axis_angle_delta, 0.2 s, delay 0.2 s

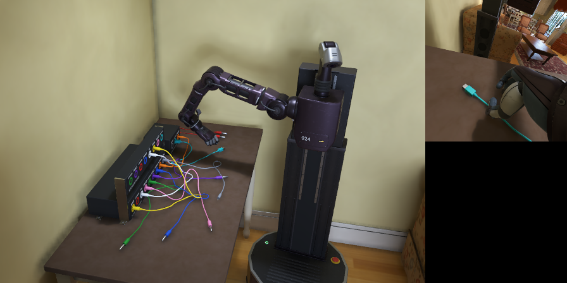R -19 -499 68, -36 10 -93, 26 97 0, 14, tips 14 21 90, 14 58 91, 5 36 63, -8 33 55, -18 33 50. Base. Camera 1640 119 1054, -82 -30 -48, -35 94 1

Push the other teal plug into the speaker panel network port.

position: -1.9 0.9 -1.0; rotation: -0.02 -0.07 -1.00 11.8; gripper: 1.4; thumb: 0.0 0.0 0.0; index: 0.0 0.1 0.0; middle: 0.0 0.0 0.0; little: 0.1 0.0 0.0
base: 0.0 0.0 0.0
